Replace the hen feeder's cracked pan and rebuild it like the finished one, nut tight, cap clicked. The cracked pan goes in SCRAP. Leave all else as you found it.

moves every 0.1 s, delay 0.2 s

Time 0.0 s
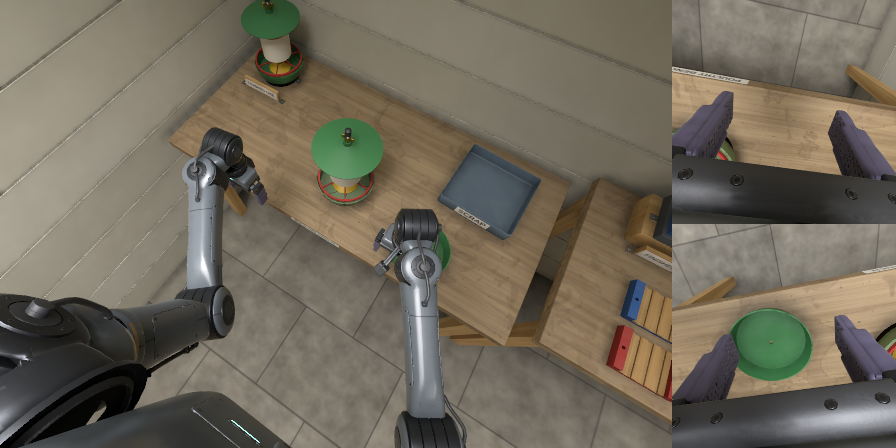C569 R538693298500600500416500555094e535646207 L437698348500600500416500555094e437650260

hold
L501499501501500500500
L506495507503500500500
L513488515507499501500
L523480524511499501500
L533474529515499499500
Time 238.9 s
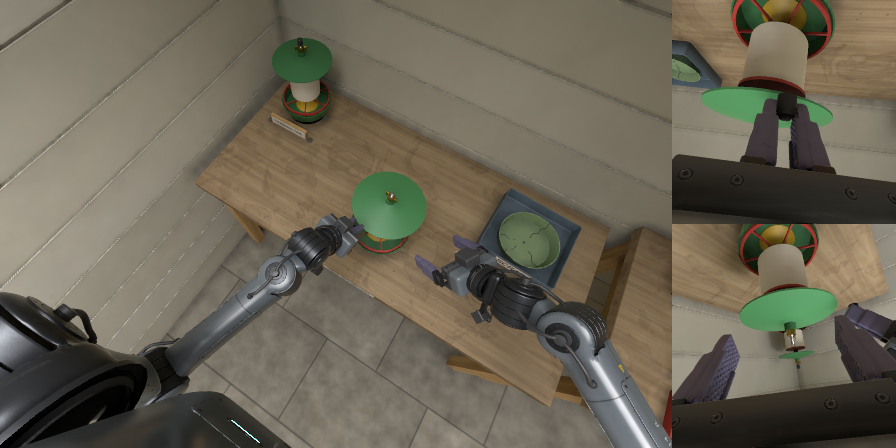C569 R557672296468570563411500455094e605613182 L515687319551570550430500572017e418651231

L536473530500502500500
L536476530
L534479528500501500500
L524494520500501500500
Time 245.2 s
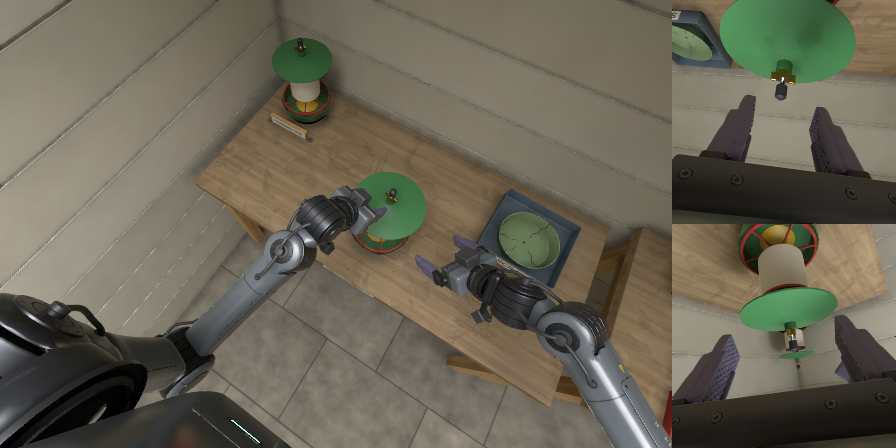C569 R558672296468571563411500455094e605613182 L522665323552571548433500574055e428653239

hold
hold
hold
hold
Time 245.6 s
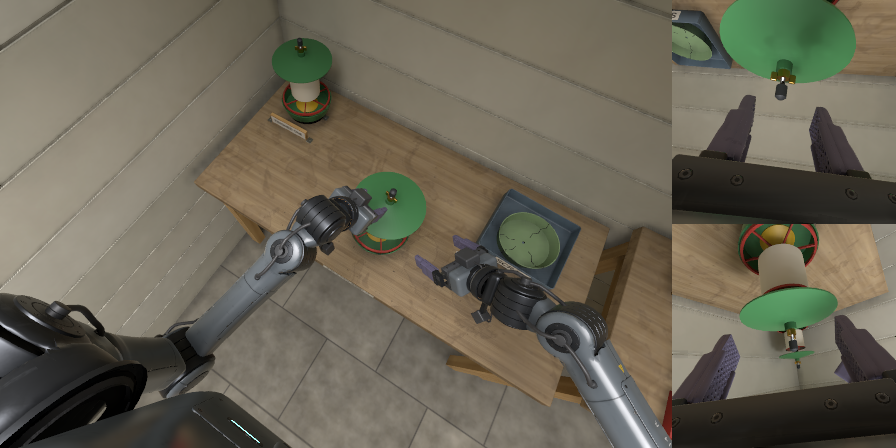C569 R558672296468571563411500455094e605613182 L522665323552571548433500574055e428653239

done
